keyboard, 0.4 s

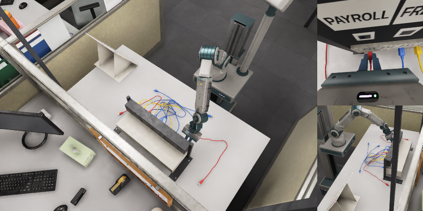R 122 1335 454, -33 86 -39, -76 1 65, 13. Base. Camera 1431, -3 88 48, 100 4 0

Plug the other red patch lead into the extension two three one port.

> a3 s4 x13
